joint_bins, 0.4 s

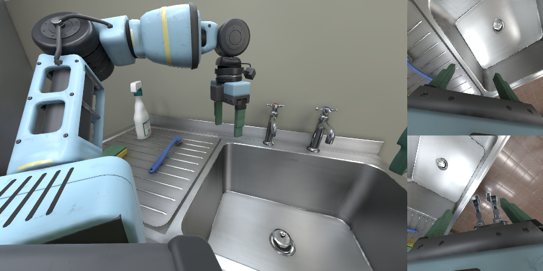R joints 161 -1 -81 68 -57 109 -102, 428 56 1139, 0 0 -100, 0 -100 0, 110. L joints 34 132 13 102 133 -89 17, 421 425 1073, 5 1 -100, 0 -100 -1, 88. Torso joints 291. Camera 188 83 1226, 39 83 -41, 91 -42 0

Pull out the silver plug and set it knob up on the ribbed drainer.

127 128 128 129 128 128 128 255 72 136 163 132 116 167 157 174 129
